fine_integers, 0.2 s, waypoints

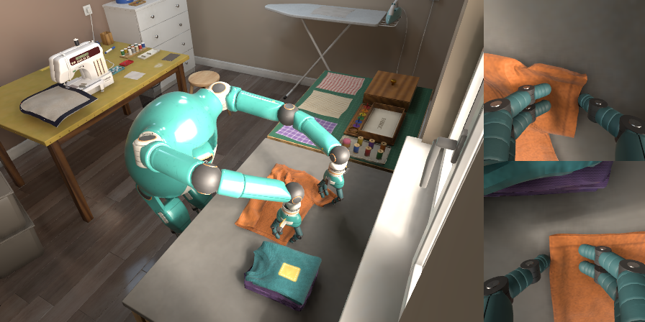R 582 -130 19, -8 0 -100, -100 1 8, 35, tips 0 -26 145, 12 25 147, -12 25 147. L 656 142 18, -7 3 -100, 91 -40 -7, 33, tips 0 26 145, 12 -24 147, -12 -24 147. Base. Camera 912 -918 1066, -42 66 -62, 86 50 -5
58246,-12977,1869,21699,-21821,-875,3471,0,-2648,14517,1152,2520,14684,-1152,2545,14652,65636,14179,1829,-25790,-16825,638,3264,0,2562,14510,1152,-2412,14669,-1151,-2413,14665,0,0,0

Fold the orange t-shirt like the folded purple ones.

57965,-12909,1670,21682,-21771,-947,55,0,-448,13717,1152,720,14084,-1152,846,14152,65434,14302,1630,-25712,-16773,766,0,0,362,13710,1152,-512,14069,-1152,-613,14065,1,1,0
